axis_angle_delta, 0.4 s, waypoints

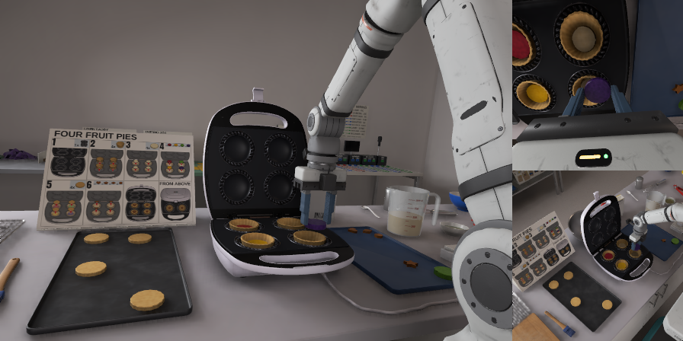R 537 -65 111, 1 0 -100, -6 -100 0, 49. Base. Camera -102 352 327, 92 -37 -15, -36 -93 7

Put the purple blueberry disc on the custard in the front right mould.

position: -1.3 1.9 -0.8; rotation: 0.77 0.64 -0.10 0.4; gripper: 4.5
base: 0.0 0.0 0.0
